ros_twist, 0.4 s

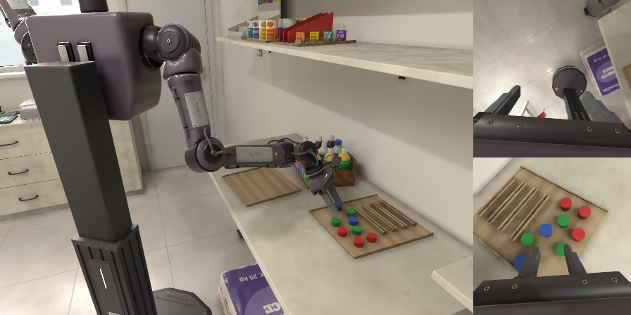R 187 -685 70, -16 -55 -82, -96 29 -1, 42. L 432 298 507, 0 0 -100, 0 -100 0, 110. Base. Camera -700 -607 647, 87 26 -42, 27 -96 -4

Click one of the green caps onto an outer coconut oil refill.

right_twist: {linear: {x: -0.042, y: 0.001, z: -0.026}, angular: {x: 0.01, y: 0.01, z: -0.08}}
right_gripper: {position: 0.042}
left_twist: {linear: {x: 0.000, y: 0.000, z: 0.000}, angular: {x: 0.00, y: 0.00, z: 0.00}}
left_gripper: {position: 0.110}
cmd_vel: {linear: {x: 0.000, y: 0.000}, angular: {z: 0.000}}
